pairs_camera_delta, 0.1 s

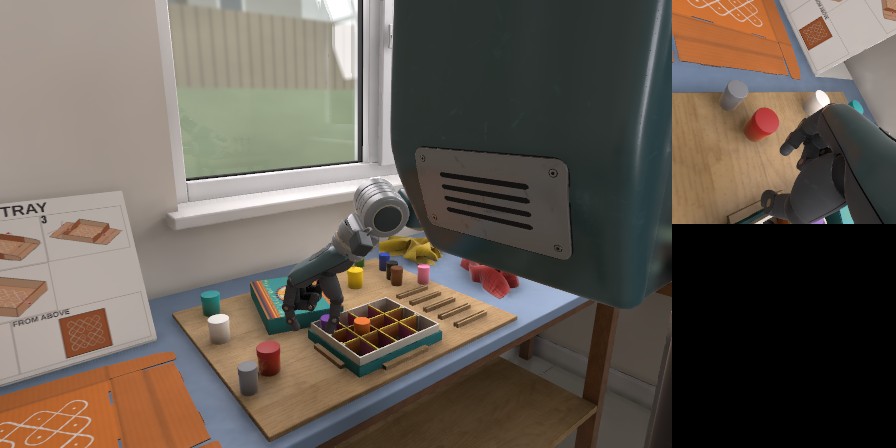R -38 163 703, 0 97 26, -99 -4 15, 25, tips 15 19 125, 15 75 126, 6 44 74, -10 40 65, -22 40 59. Base. Camera 422, -1 -97 -26

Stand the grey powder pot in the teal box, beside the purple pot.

position x=-54 y=+11 z=-37 rotation rx=-0.2 ry=+0.0 rz=+0.0 grip=-1 thumb thumb_x=+0 thumb_y=+0 thumb_z=+0 index index_x=+0 index_y=-1 index_z=+0 middle middle_x=+0 middle_y=+0 middle_z=+0 ring ring_x=+0 ring_y=+0 ring_z=+0 little little_x=+1 little_y=-1 little_z=+1 | base forward=+0 left=+0 turn_left=+0.0
